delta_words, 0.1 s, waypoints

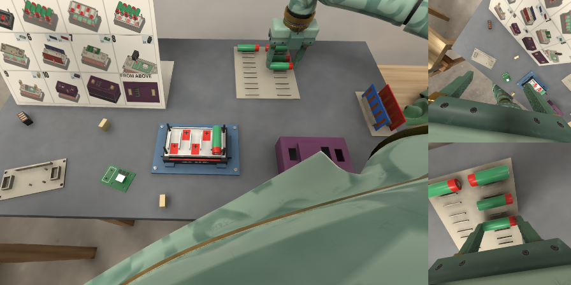R 202 435 501, 0 100 -1, 100 0 0, 69. L -360 154 231, 0 100 0, 88 0 48, 110. Base. Head -29 62. Camera 473, 0 88 47, 100 0 0

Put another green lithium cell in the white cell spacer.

R left 37 up 40 near 44 tipaway 1 ccw 14 close 10 L right 0 B500500500 E503499
